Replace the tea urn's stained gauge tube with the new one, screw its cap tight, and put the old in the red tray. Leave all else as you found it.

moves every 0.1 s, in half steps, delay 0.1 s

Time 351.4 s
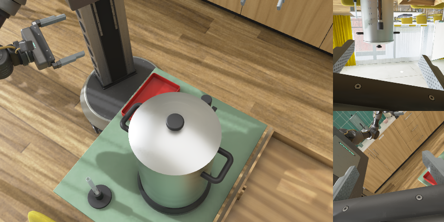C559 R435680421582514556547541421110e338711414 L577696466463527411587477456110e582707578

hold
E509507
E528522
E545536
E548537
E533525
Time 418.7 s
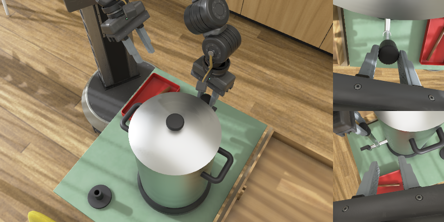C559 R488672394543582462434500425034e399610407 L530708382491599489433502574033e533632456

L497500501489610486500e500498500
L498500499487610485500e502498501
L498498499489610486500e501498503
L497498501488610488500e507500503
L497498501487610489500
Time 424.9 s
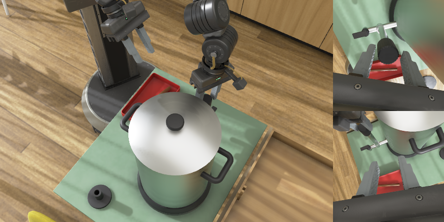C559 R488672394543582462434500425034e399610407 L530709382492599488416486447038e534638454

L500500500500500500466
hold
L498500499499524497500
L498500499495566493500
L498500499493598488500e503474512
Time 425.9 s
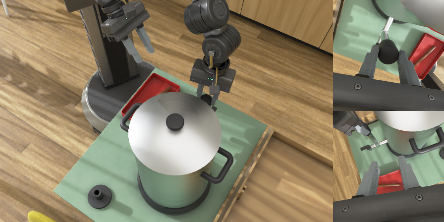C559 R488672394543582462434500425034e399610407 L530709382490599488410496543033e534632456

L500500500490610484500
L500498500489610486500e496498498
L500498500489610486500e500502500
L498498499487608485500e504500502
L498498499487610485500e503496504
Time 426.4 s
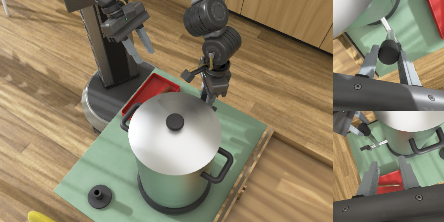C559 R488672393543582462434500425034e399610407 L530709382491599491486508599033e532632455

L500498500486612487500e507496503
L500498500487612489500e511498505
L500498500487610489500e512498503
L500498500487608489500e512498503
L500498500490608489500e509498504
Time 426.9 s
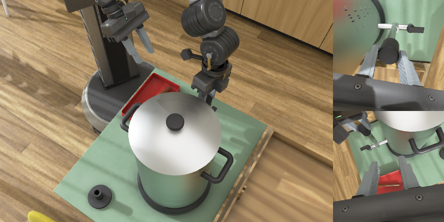C559 R488672393543582462434500425034e399610407 L530709382493599490576512564033e532632455

L500498500490610489500e505498503
L500498500491610487500e504498502
L499500502491612487500e504500502
L499500502491612487500
L500500500493612488500e499498502
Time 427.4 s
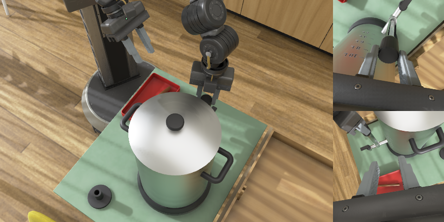C559 R488672394543582462434500425034e399610407 L530709382493599489596503471033e533632456

L500498500491610487500e502498501
L500498500490610484500e504500502
L500498500488612483500
L500498500491588487500
L500498500494544495500
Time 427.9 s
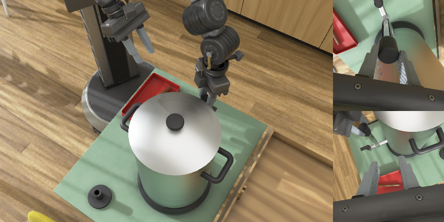C559 R488672393543582462434500425034e399610407 L530709382492599489519491402033e532630456

hold
hold
L500498500496500498515
L500498500496500498511
hold
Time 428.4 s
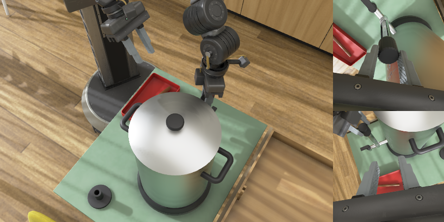C559 R488672393543582462434500425034e399610407 L530709382493599490507490401033e532630456

hold
L500498500497492501500
L500500500502456505500
L500500500506416510500e504526491
L501500498507392512500
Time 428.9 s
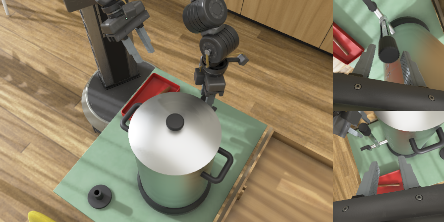C559 R488672394543582462434500425034e399610407 L530709383493599488528491404044e533632456

L500500500509388513500
L500500500509390513500
L499500502509390513500
L499500502509390513500e499508497
L499500502509390513500e498500499
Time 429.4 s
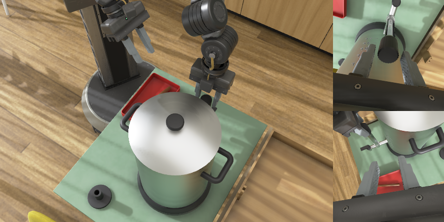C559 R488672394543582462434500425034e399610407 L530709382493599489592503462044e533637453

L500500500508390511500e496502498
L498500499507390512500e497504496
L497500501509390513500e500500500
L502500501509390513500e500500500
L500500500509390513500e500500500
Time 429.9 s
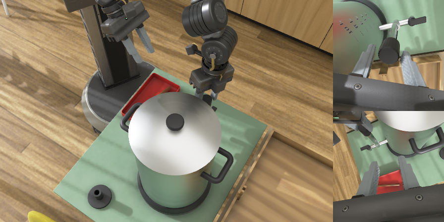C559 R488672394543582462434500425034e399610407 L530709383492599489575513564044e532638453

L499500502509390513500e502498501
L499498502509390513500e504498502
L500498500507390512500e504498502
L500500500507388512500e503502499
L500500500509390513500e502502501
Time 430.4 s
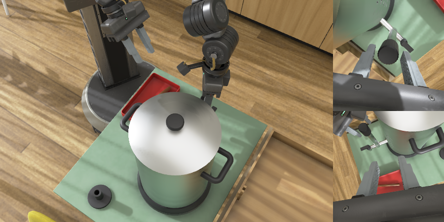C559 R488672394543582462434500425034e399610407 L530709383491599489496511599044e533637453

L500500500509390513500e502500501
L500500500509390513500e504498502
L500500500509390513500e504498502
L500500500509390513500e502500501
L500500500507390512500e505498503
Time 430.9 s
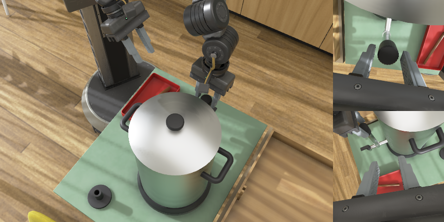C559 R488672394543582462434500425034e399610407 L530709382491599488409497542044e534638454

L502498501507390512500e505496503
L502498501509388513500
L500498500509396513500e498504499
L497502501505434509500
L499500502
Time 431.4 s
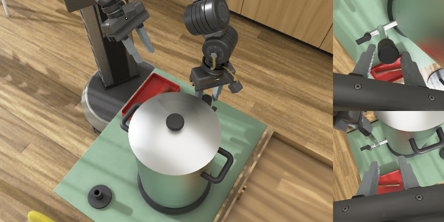C559 R488672394543582462434500425034e399610407 L530709382492599488411487457044e534638453

L502500501500496500500
hold
hold
L498500499500500500460
L500500500500500500460
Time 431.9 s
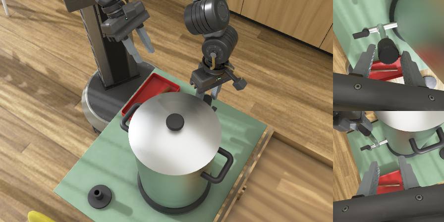C559 R488672394543582462434500425034e399610407 L530709382492599488416487447044e534638454

L499500502500500500460
hold
L500500500499526497500
L500500500495568493500
L500500500493600488500
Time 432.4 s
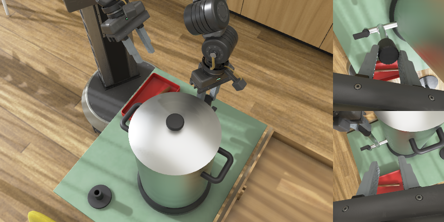C559 R488672394543582462434500425034e399610407 L530709382492599488413487453033e534638454

L500500500491612487500
L499500502491614487500
L499502502491614487500
L499502502492612485500
L499500502490614484500e492494498
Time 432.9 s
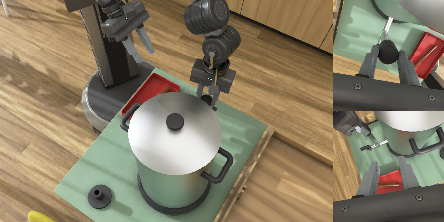C559 R488672394543582462434500425034e399610407 L530709382490599489416498555033e534632456

L500500500490614484500
L500500500490614484500e499500502
L500498500487614485500e502500501
L500498500487614485500e504500502
L500498500487614485500e505498503
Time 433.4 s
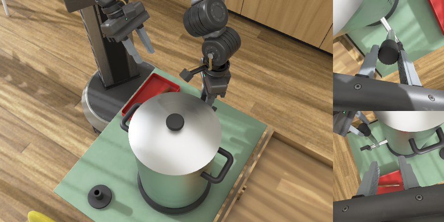C559 R488672393543582462434500425034e399610407 L530709382491599491503509600033e532632455

L500498500486614487500e509498504
L500498500487614489500e511498505
L500498500487614489500e511498505
L500498500488614488500e511496505
L500498500488614488500e509498504
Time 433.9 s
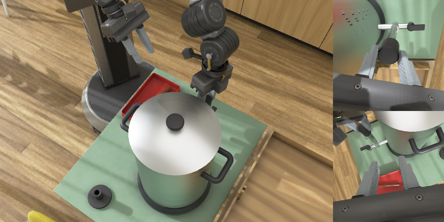C559 R488672394543582462434500425034e399610407 L530710382493599490587511547033e532632455

L500498500491614487500e504500502
L500498500491614487500e502498501
L499500502491614487500e502496501
L501500503491614487500e504498502
L501500503491616487500e502498501
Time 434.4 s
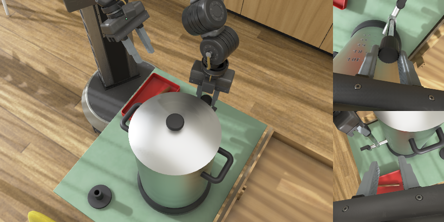C559 R488672394543582462434500425034e399610407 L530709382493599489591502459033e533632456

L500500500493618488500e503498504
L498500499494592490500e500500500
L496500498495548493500
L496500498497516496500
hold
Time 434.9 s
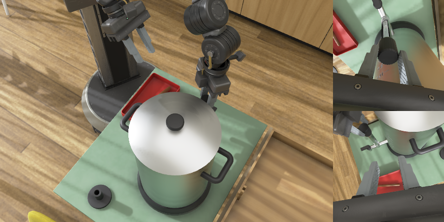C559 R488672394543582462434500425034e399609407 L530709383493599488533491406033e534631456

hold
L496500498499514497500
L496500498497524496500
L496500498497520496500
hold
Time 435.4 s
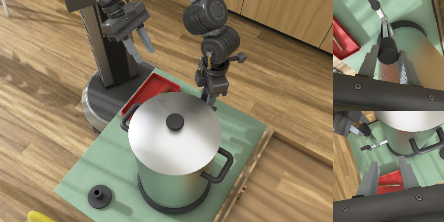C559 R488672394543582462434500425034e399610407 L530709383493599489524491403033e533631456

hold
L494500499498502499527
hold
hold
hold
